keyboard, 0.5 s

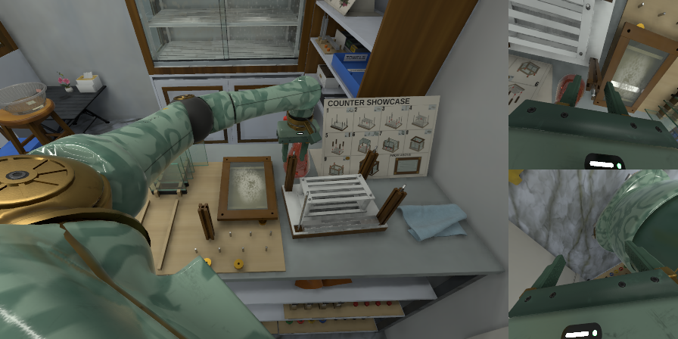R 158 876 -284, 1 100 1, -91 1 42, 110. L 121 476 533, 0 100 0, -100 0 -9, 44. Base. Camera 1517, 0 71 71, 100 0 0

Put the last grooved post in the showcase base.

L> a53 r54 s37 e19
